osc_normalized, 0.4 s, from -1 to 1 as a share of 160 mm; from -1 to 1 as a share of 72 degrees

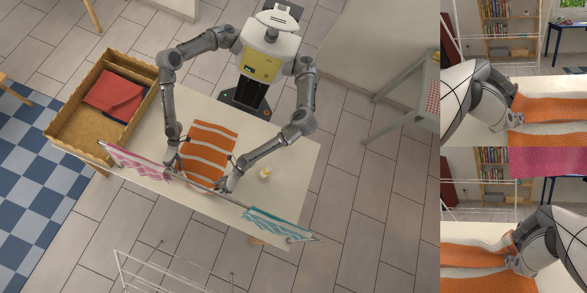R 818 -170 835, 26 53 -81, 96 -25 14, 11, tips 17 39 133, 25 65 135, 6 66 135, -11 63 131. L 821 47 835, 26 -52 -81, -96 -25 -14, 19, tips 16 -33 134, 25 -68 135, 7 -68 135, -11 -69 132. Base. Camera 1121 46 2218, -35 -5 -93, -39 92 10

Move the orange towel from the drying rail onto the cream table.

[-0.005, -0.129, 0.005, -0.019, 0.011, -0.005, 0.75, -0.004, -0.013, 0.001, 0.000, 0.000, 0.000, 0.000, 0.000, 0.000, 0.000, -0.008, 0.000, -0.006, 0.130, 0.011, 0.008, 0.013, -0.001, 0.63, 0.000, 0.000, 0.000, 0.000, 0.000, 0.000, 0.000, 0.000, 0.000, 0.000, 0.000, 0.000, 0.000, 0.000, 0.000]
